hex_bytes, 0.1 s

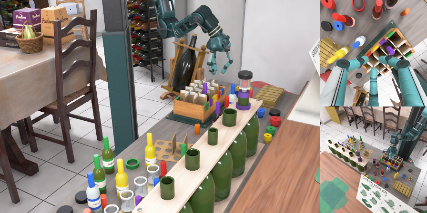R 226 543 1434, 0 100 0, -96 0 28, 30, tips 0 -23 153, 20 12 152, -20 12 152. Base. Camera 751, -2 44 90, 100 4 0

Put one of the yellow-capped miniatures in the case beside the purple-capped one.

7457158067F98017CECC3800800800800800800800800800800800800
